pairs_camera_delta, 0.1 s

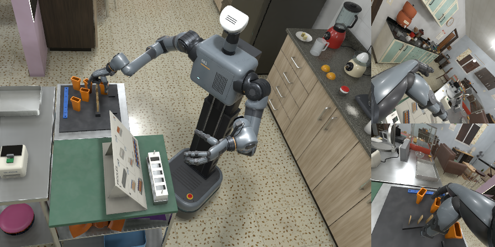R -489 -198 1801, -22 81 55, -95 -30 7, 54, tips 17 -2 124, 28 94 125, 6 43 74, -13 40 66. L 26 79 1260, -94 -27 23, 35 -76 55, 96, tips 17 13 122, 29 -106 123, 6 -107 125, -18 -107 121. Base. Camera 2351, 17 -64 -75

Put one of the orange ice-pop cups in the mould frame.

R: position x=-41 y=-31 z=+12 rotation rx=-0.4 ry=+0.8 rz=+1.9 grip=+1 thumb thumb_x=+0 thumb_y=-1 thumb_z=+0 index index_x=+0 index_y=+1 index_z=+0 middle middle_x=+0 middle_y=+0 middle_z=+0 ring ring_x=+0 ring_y=+0 ring_z=-1 | L: position x=+0 y=+0 z=+0 | base forward=+0 left=+0 turn_left=+0.0
